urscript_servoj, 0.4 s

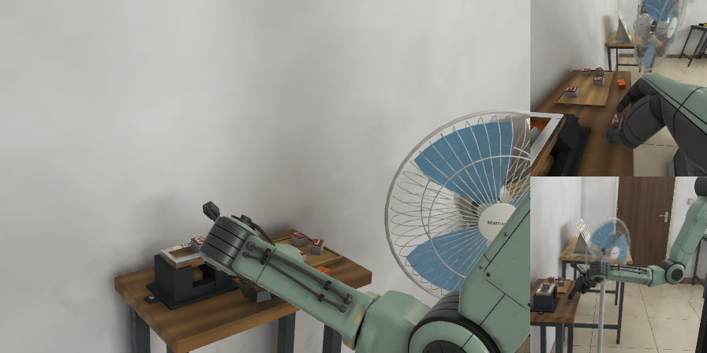R joints -2 15 84 -50 -90 127, 640 -170 27, 51 -29 -81, -46 -89 3, 25, tips 19 26 148, 20 87 150, 8 53 89, -14 49 80. Torso joints 699. Camera 57 592 563, 58 -75 -32, -78 -62 3
servoj([-0.0271, 0.2665, 1.4628, -0.8786, -1.5629, 2.2107])
rq_move(199)
set_thumb([0.019, 0.026, 0.148])
set_index([0.020, 0.087, 0.150])
set_middle([0.008, 0.053, 0.089])
set_ring([-0.014, 0.049, 0.080])
set_torso([0.699])

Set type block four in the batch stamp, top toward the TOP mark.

servoj([-0.0266, 0.2669, 1.4598, -0.8779, -1.5607, 2.2120])
rq_move(213)
set_thumb([0.019, 0.030, 0.148])
set_index([0.020, 0.081, 0.150])
